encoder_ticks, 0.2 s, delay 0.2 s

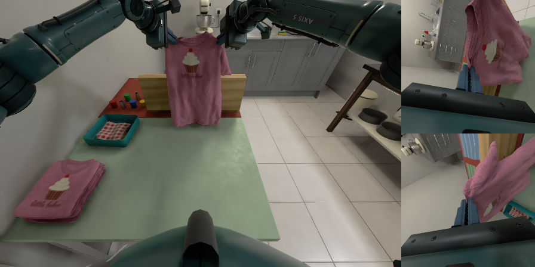R joints 109 20 -99 59 -91 41 -55, 736 -70 1216, 77 36 -53, -57 0 -82, 3. L joints 99 23 -78 61 73 -51 -59, 737 95 1217, 78 -35 -53, -56 0 -83, 4. Torso joints 416. Base. Head 0 43. Camera 112 0 1349, 73 0 -68, 0 -100 0
3288,2277,919,2724,1012,2512,1422,3,3169,2307,1160,2740,2883,1467,1382,4,416,0,0,2048,2047,2538

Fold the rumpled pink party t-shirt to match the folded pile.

3271,2300,893,2785,970,2490,1486,4,3139,2338,1141,2799,2862,1485,1425,3,418,0,0,2048,2047,2538
